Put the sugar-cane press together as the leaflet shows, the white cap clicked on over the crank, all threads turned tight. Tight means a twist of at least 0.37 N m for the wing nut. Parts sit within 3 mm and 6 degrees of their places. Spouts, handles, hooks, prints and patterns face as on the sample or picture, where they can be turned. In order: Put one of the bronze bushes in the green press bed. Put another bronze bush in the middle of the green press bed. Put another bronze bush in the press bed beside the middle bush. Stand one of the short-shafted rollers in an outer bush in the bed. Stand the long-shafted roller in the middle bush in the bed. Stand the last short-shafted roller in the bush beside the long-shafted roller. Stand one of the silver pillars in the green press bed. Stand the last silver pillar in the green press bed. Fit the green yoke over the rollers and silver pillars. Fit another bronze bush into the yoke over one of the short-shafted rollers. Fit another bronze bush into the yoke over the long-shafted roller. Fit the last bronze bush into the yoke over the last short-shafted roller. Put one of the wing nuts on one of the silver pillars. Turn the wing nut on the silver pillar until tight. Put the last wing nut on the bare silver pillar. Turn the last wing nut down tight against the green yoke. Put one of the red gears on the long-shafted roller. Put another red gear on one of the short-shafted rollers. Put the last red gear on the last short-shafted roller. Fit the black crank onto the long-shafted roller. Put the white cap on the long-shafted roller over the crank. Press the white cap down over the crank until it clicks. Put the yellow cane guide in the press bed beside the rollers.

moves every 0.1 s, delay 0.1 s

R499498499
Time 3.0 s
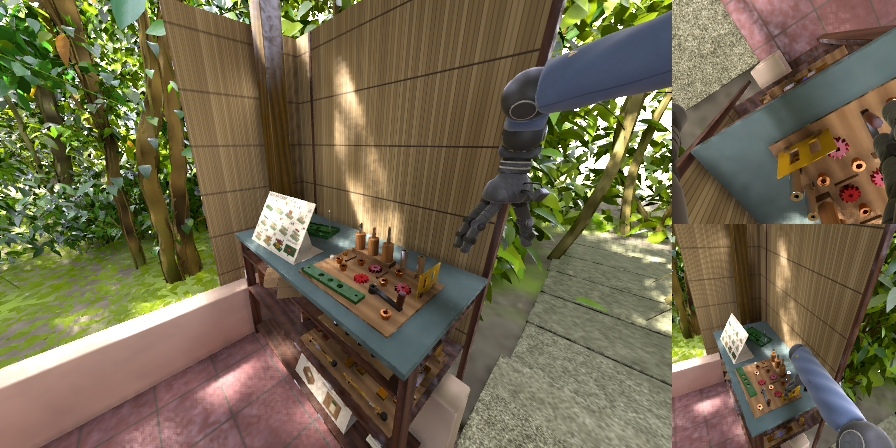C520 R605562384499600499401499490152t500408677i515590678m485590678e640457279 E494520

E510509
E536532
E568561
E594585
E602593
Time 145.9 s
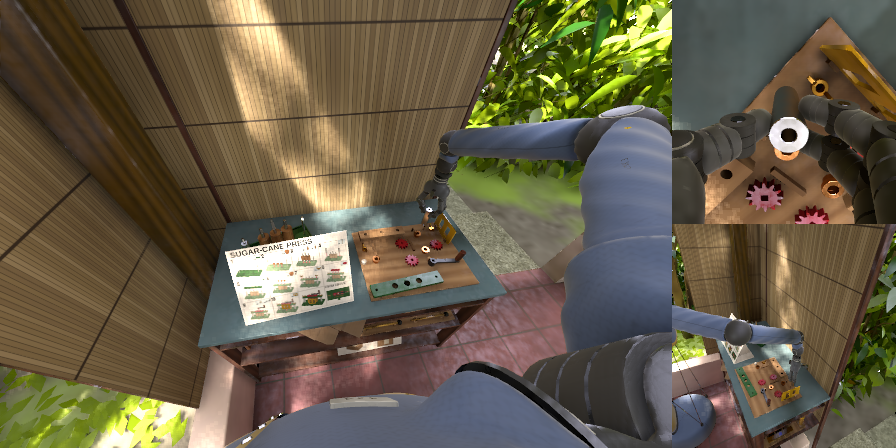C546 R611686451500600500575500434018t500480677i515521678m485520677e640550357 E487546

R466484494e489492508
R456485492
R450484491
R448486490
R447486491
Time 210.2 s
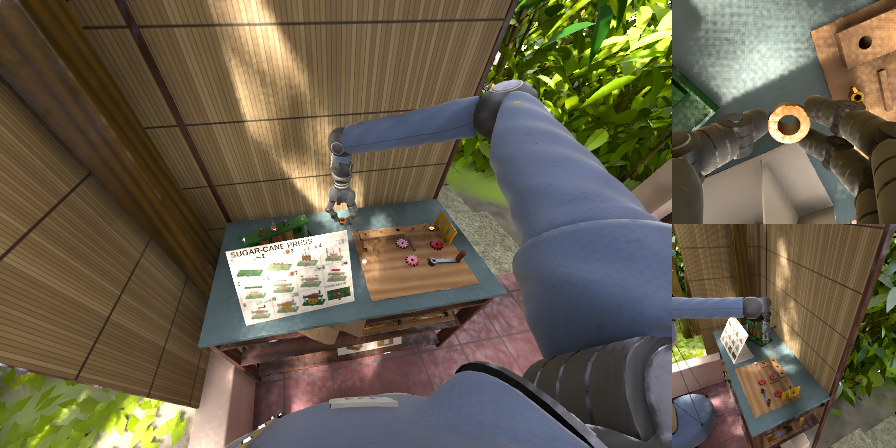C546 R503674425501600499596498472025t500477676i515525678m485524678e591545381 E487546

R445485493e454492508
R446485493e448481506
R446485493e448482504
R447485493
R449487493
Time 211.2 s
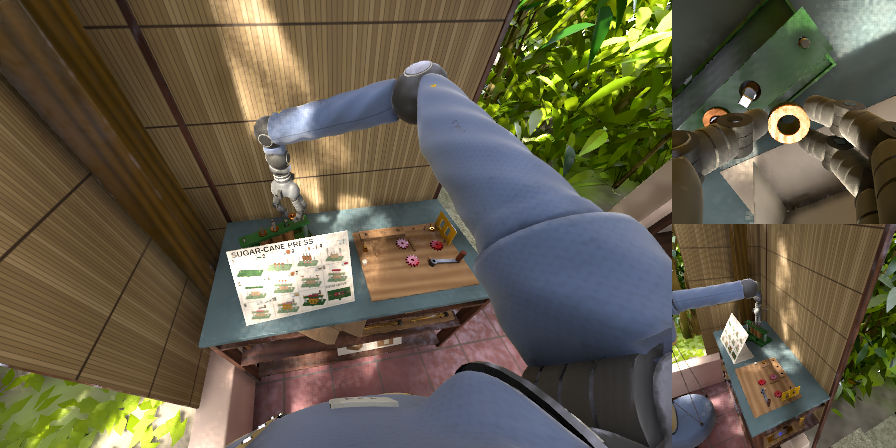C546 R452663419503600498596497472025t500477677i515525678m485523678e546538385 E487546

R491500498
R493499498
R494499498
hold
R498498499
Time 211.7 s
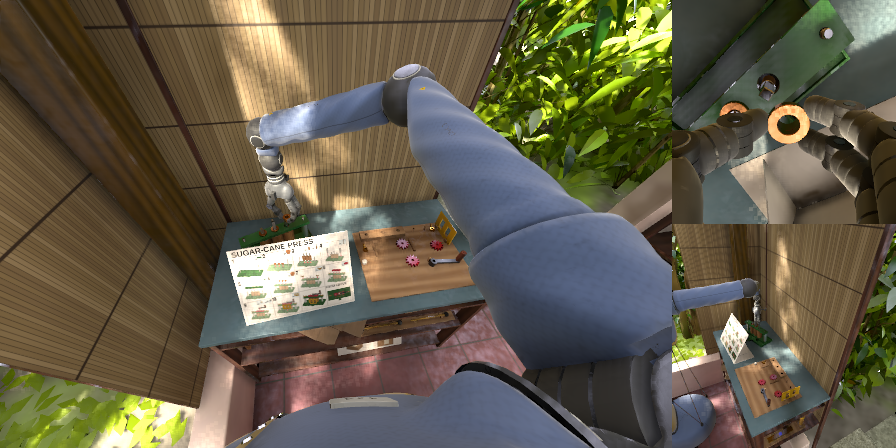C546 R447664419503600498596497471025t500477677i515525678m485523678e541539385 E487546

R499498499
hold
hold
hold
R497500502
R494501505
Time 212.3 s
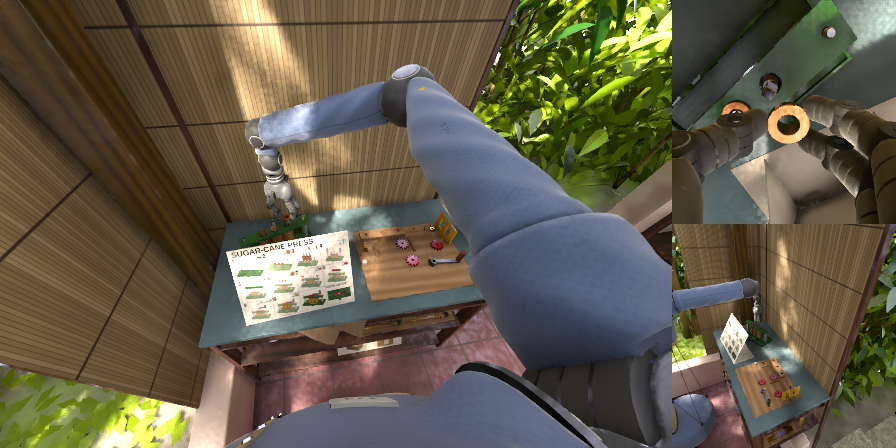C546 R447663419502600498596497471025t500477677i515525678m485523678e541539385 E487546

R492502508501500500500
R492503509
R494503506
R497503502501500500500
R499504499
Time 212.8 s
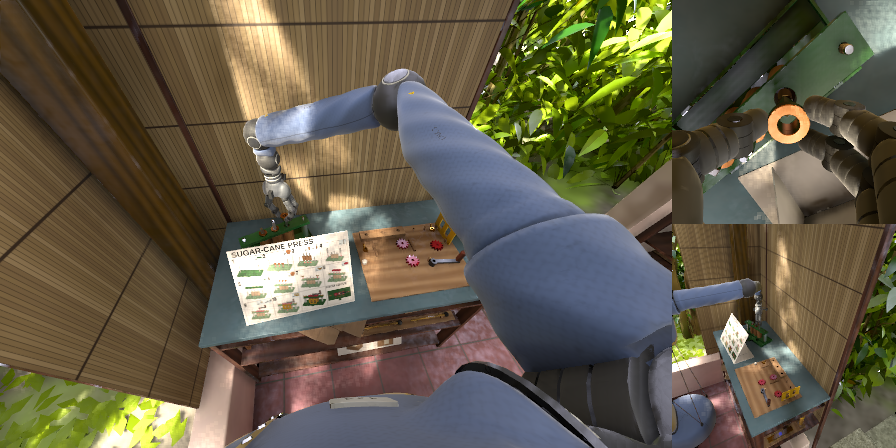C546 R444666423502600499596497471025t500477677i515525678m485523678e536541384 E487546

R500505498
R500505498
R499506498
R499509498
R499512499
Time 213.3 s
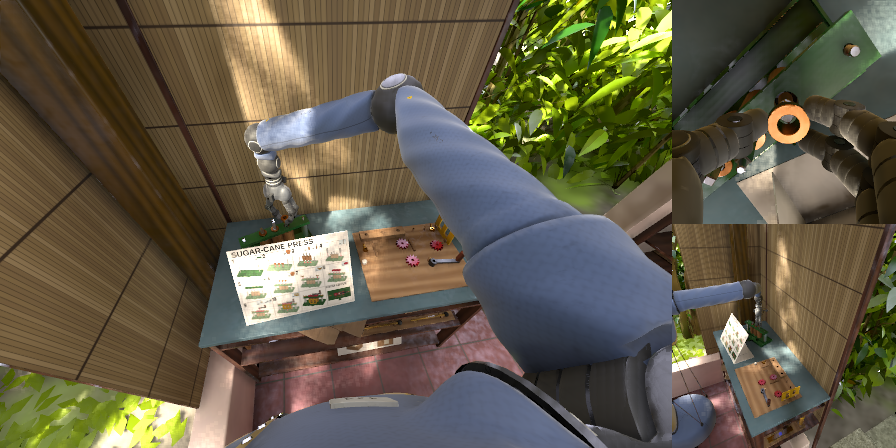C546 R443670423502600499596498471025t500477677i515525678m485523678e535543384 E487546

R500511500
R500508500
R500506499
R499506498
R499506498
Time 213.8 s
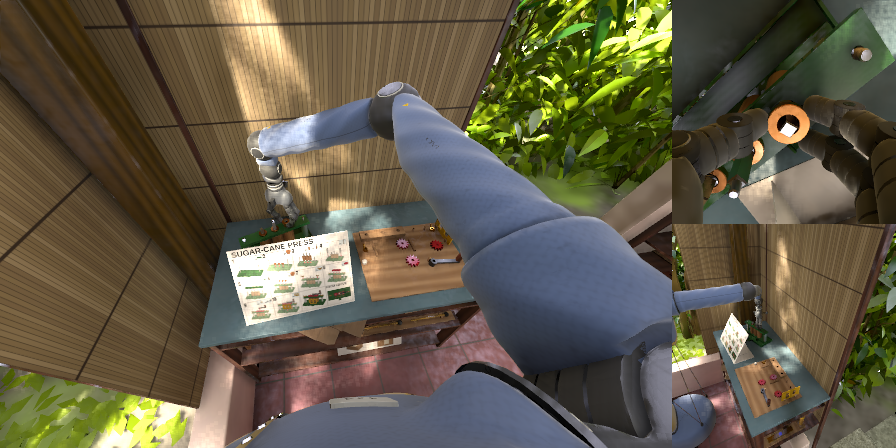C546 R444675424502600499596498471024t500477677i515525678m485523678e535547384 E487546

R499505499
R499504499
R500504499
R500504499
hold
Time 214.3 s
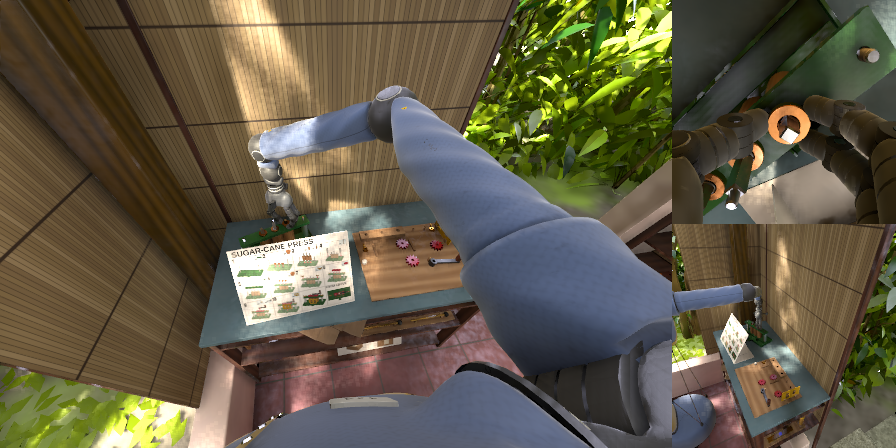C546 R443677424502600500596498471024t500477676i515525678m485523678e534549385 E487546

hold
Rt500505499i500495499m500495499
R500503498t500499500i500499500m500499500
R500502498500500500500t500498500i500501500m500501500
R500501498501500501500t500497500i500502500m500502500
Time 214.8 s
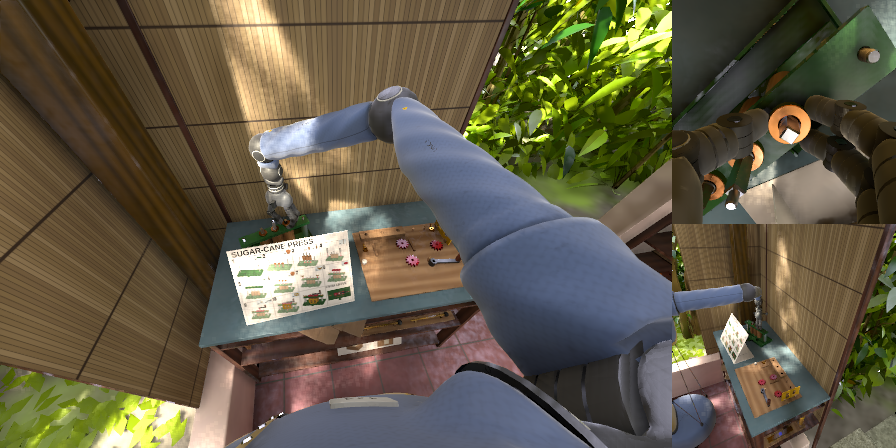C546 R443677424502600500596498471026t500477676i515526678m485524678e535549385 E487546

R500498499501500501500t500496501i500504500m500504500
R500493499t500496500i500504500m500504500
R499486499t500497500m500504500e499491500
R497481499t500497500i500499500m500501500
R492486500i500499500
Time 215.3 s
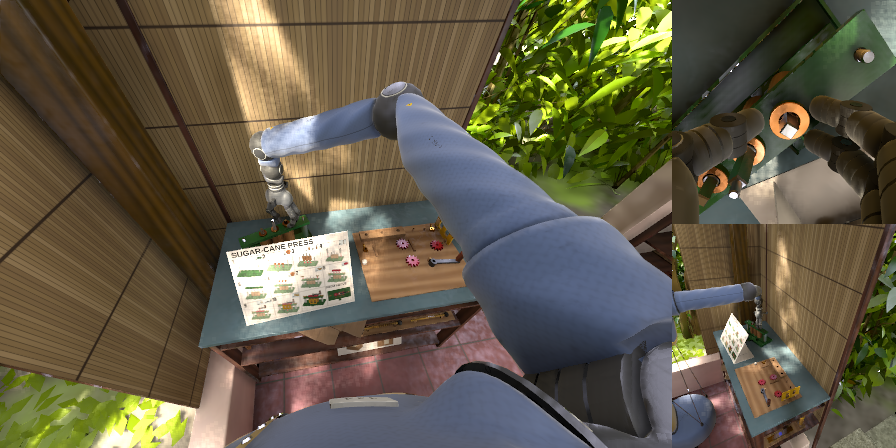C546 R443674424500600500596500471035t500472676i515530678m485529678e537546384 E487546

R488495501
R490502501t500499500
R495507500
R498509499
R500509499
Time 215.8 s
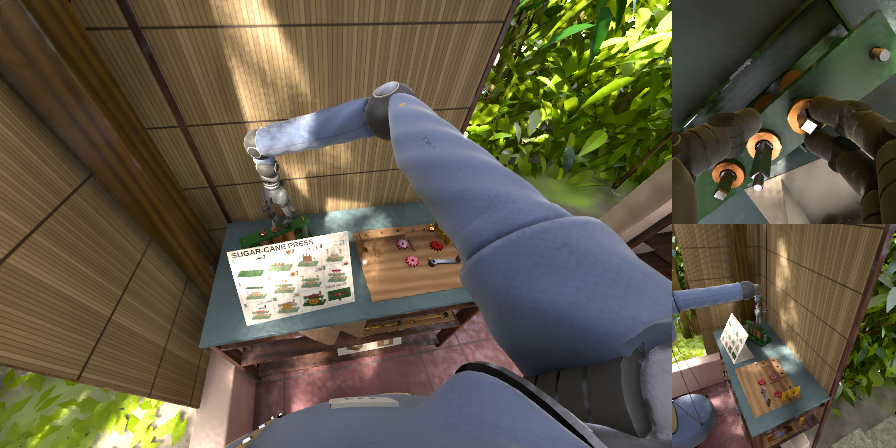C546 R440674425501600500596499471037t500470676i515529678m485529678e533547384 E487546

R500512499
R499513499
R499512499
R499514499m500502501
R498514499i500502502m500502502
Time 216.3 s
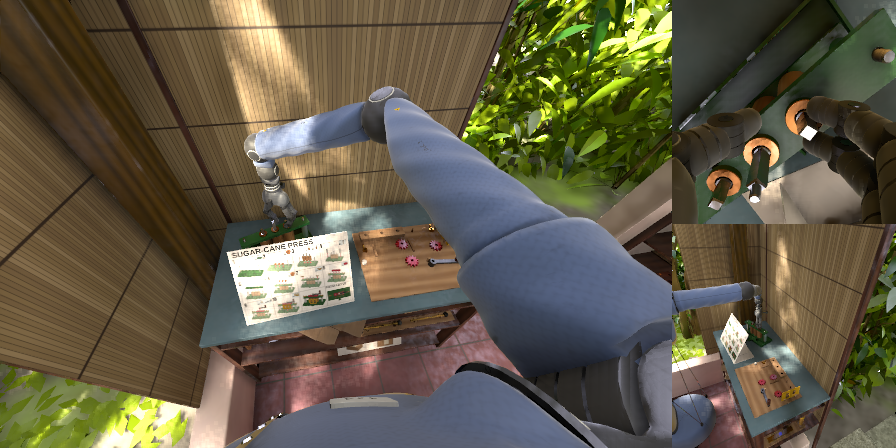C545 R440677426502600500596498471035t500470676i515527676m485527676e530549385 E487546

Rm500503503
Ri500503503
hold
Ri500503504m500503504
Rm500503504
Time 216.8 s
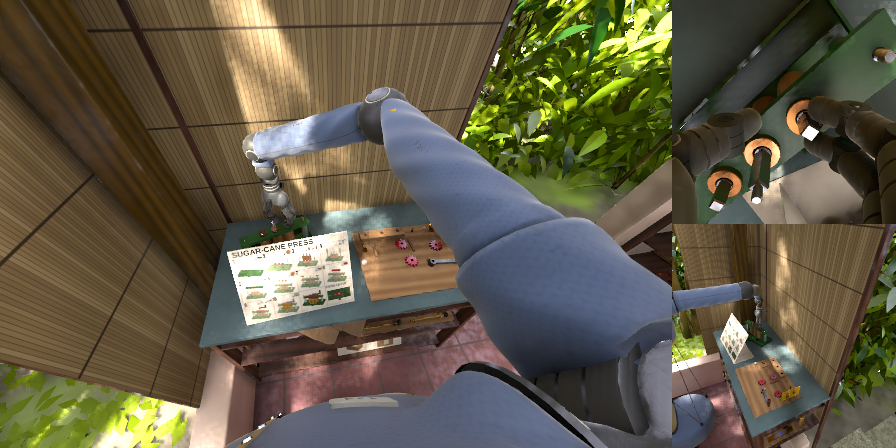C545 R439677426503600500596497471036t500470676i515528677m485528676e528550385 E487546

Rm500503504
R500510499
R500505499i500503503
R500494498m500504503
R501483498501500503500i500503502
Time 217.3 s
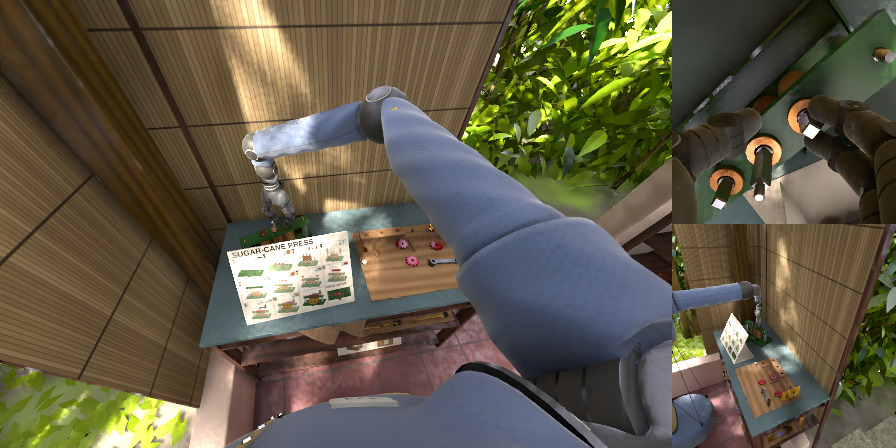C546 R439676426503600500596497471036t500470676i515529679m485529679e529549384 E487546

R506473499501503502500i500500499m500501500
R514471498500506501500t500497500i500501498m500500498
R529483500500508501500t500491500i500507498m500506498
R542495503500510501500i500507499
R550504505500510500500m500505499
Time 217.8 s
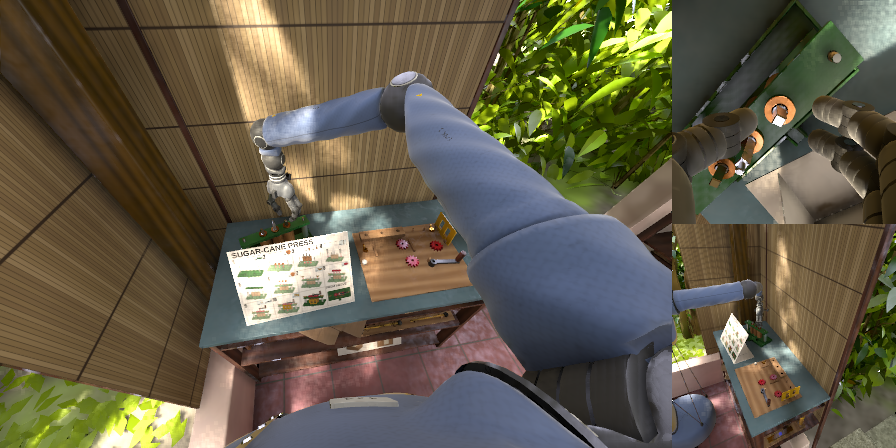C546 R449666426500600500592500462047t500465677i515534678m485534679e541543385 E487546

R553508506500509500500e543503501
R553510506500509500500e542506500
R553509505499510500500e543509499
R553507505500511500500
R554511503500511499500
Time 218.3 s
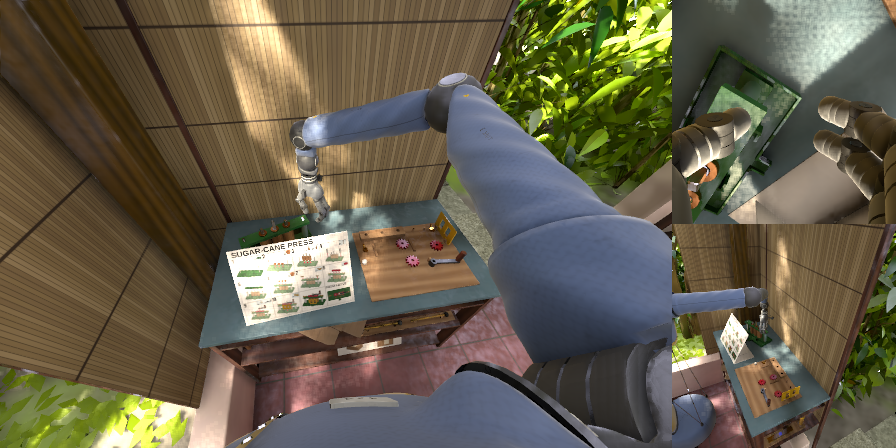C546 R478671429500600500584500445054t500461676i515537678m485537678e567544385 E487546

R553509504500511499500
R553509505500511500500
R553509505500511500500
R554509505500511500500e538506490
R553510505500511499500
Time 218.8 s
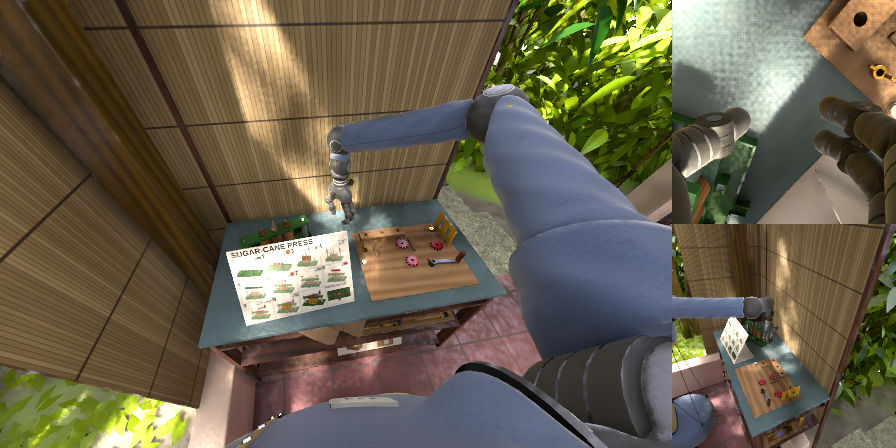C546 R507676433500600500570500429054t500461676i515537678m485537678e591548381 E487546

R553510505500511499500
R553510504500512500500
R554508505500512500500
R554509505500511500500
R553509505500511500500
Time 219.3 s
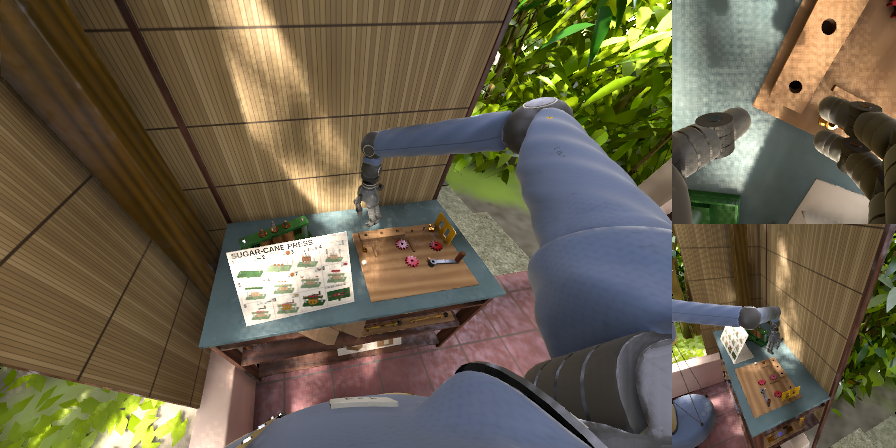C546 R536683436500600500553500415054t500461676i515537678m485537678e612552374 E487546

R553509505500511499500e526505486
R554508505500511499500e525505488
R554508505500511499500e524507486
R553509504500512500500e523507486
R553510504501512500500
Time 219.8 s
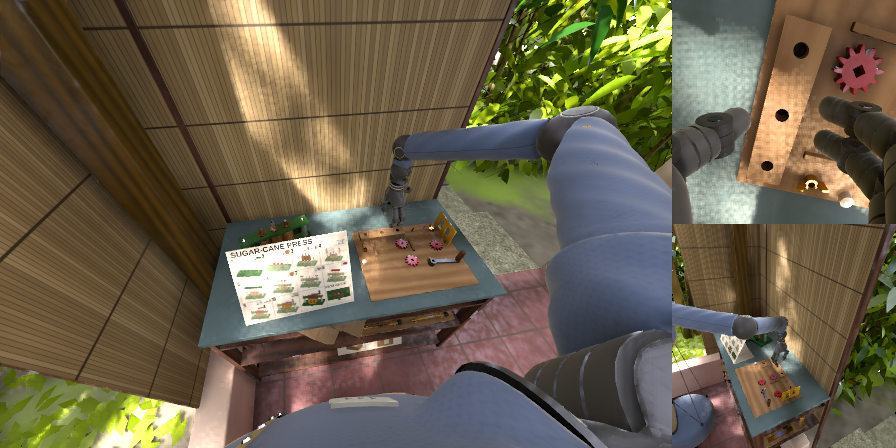C546 R568689440500600499532499405054t500461676i515537678m485537678e630555364 E487546

R554509505501511500500
R553508505500511499500
R552508504500511499500
R551509505501510500500
R551508505501508500500
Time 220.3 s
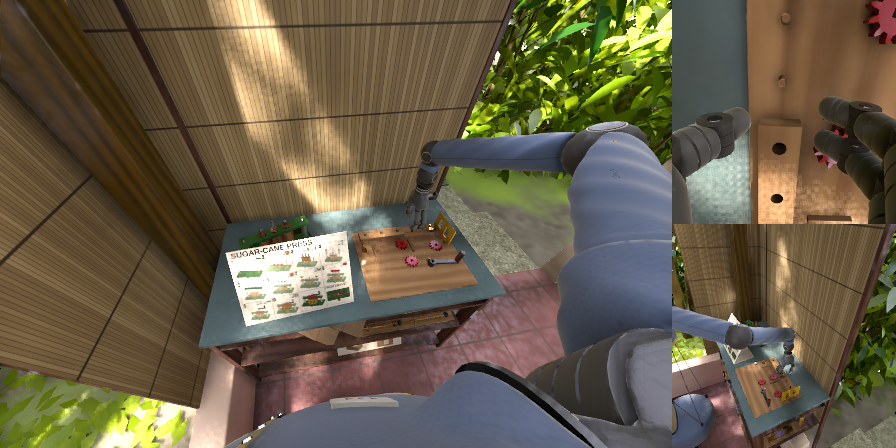C546 R595695443500600499513499401054t500461676i515537678m485537678e639558357 E487546

R545508503500507499500e506507494
R537508502500507499500e502506498
R527507502501507499500e501507499
R518506501501506500500
R512504500500505500500
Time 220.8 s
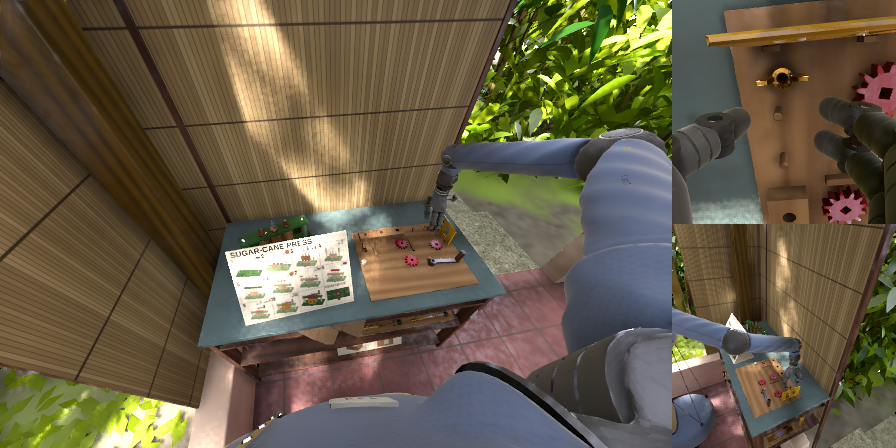C546 R615699445500600500500500400054t500461676i515537678m485537678e645560353 E487546

R508502500500504499500
R504501500
R502500499501501500500
R501499499
R501498498500501500500
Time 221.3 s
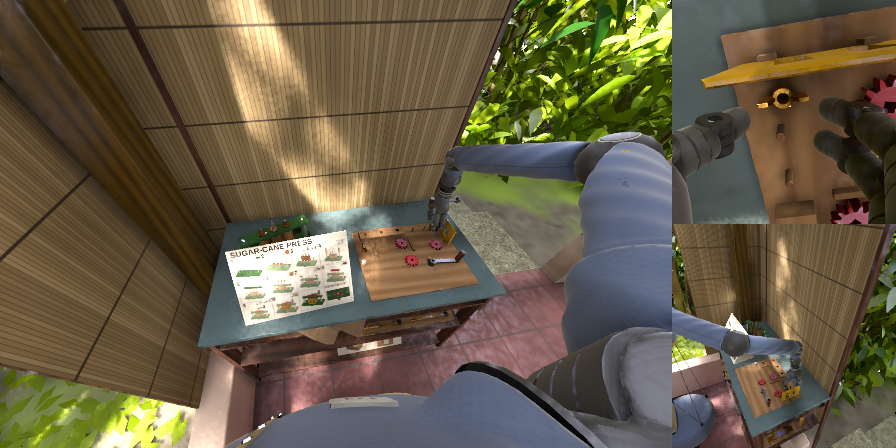C546 R619701446500600500495500400054t500461676i515537678m485537678e645561352 E487546

hold
hold
hold
R499501499
R499505499
R499510499
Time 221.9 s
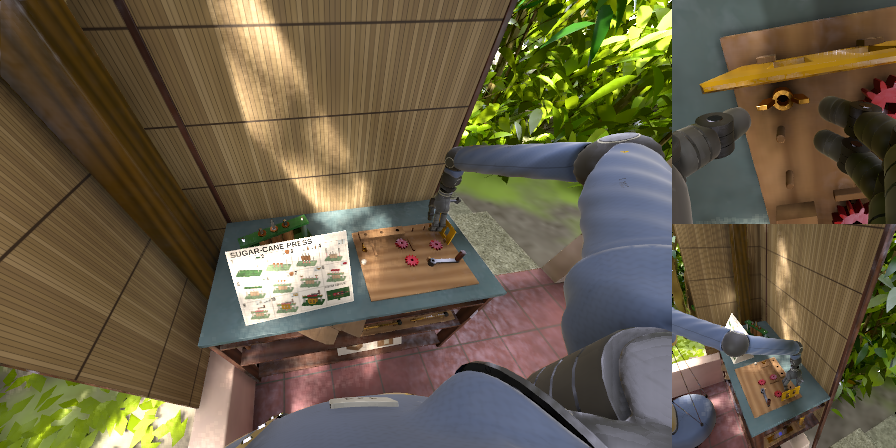C546 R619702446500600500494500400054t500461676i515537678m485537678e645562353 E487546

R499513500
R499512500
R499510499
R499507498
R499504498
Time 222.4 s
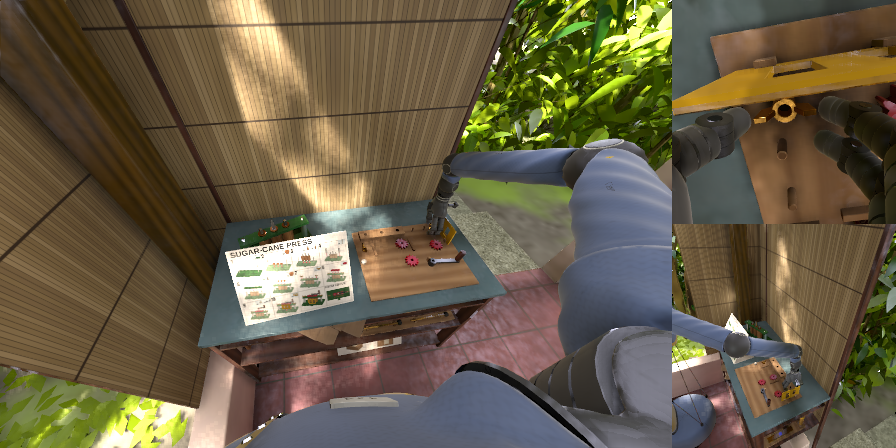C546 R619709446500600499494499400054t500461676i515537678m485537678e643565354 E487546

hold
hold
Rt500508500i500492500m500492500
Rt500502500i500499500m500499500
Rt500505499i500496499m500496499
Rt500507499i500493499m500494499
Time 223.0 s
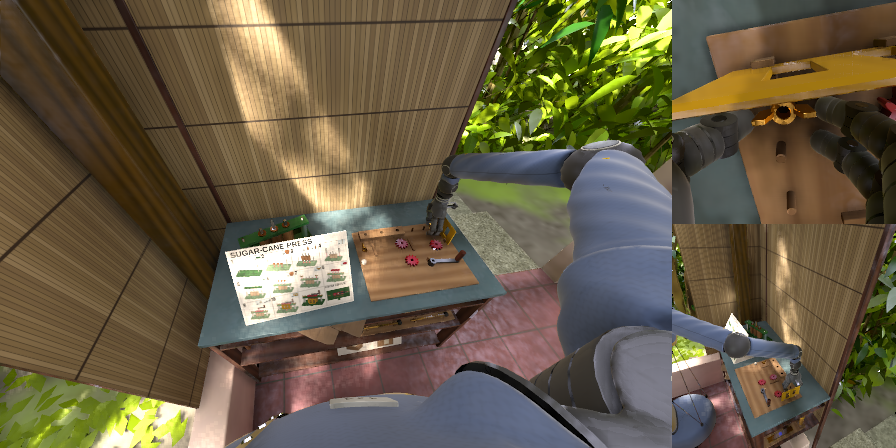C546 R619710446500600499494499400046t500465676i515534678m485533678e642566354 E487546

Rt500508498i500493499m500493499
Ri500494499
Rt500506499i500494499m500496500
hold
Ri500493499m500498500
